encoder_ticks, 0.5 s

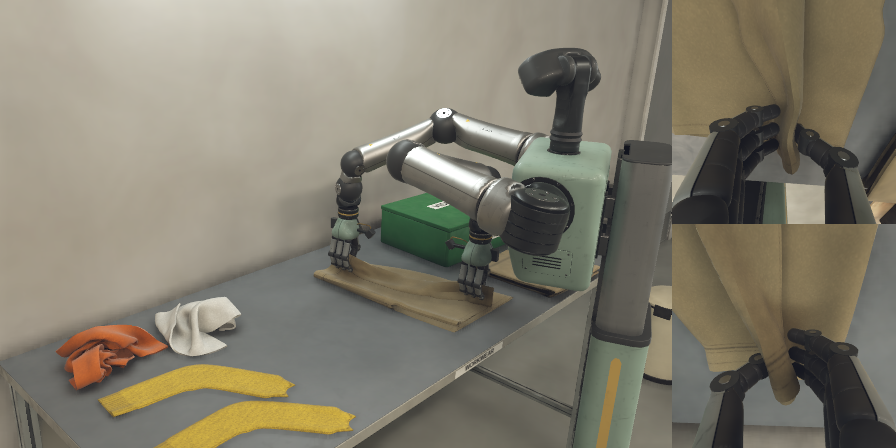R joints 102 22 -122 73 -66 18 65, 631 -195 45, 0 0 -100, 22 98 0, 10, tips 0 -15 145, 23 13 147, 0 13 146, -23 13 147. L joints 100 -23 -103 106 -69 3 -67, 243 -177 46, -1 -4 -100, -27 -96 4, 10, tips 0 15 145, 23 -13 146, 0 -13 146, -23 -12 146. Torso joints 684. Base. Camera -52 1475 814, 37 -86 -34, -92 -40 2
3206,2300,660,2883,1295,2253,2785,10,0,-15,145,23,13,147,0,13,146,-23,13,147,3183,1785,877,3251,1257,2082,1286,10,0,15,145,23,-13,146,0,-13,146,-23,-12,146,684,0,0,2048

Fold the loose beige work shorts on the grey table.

3209,2316,660,2897,1295,2247,2783,21,0,-20,145,23,18,147,0,19,147,-23,18,147,3174,1793,880,3252,1272,2072,1280,22,0,20,145,23,-18,147,0,-19,146,-23,-19,146,684,0,0,2048
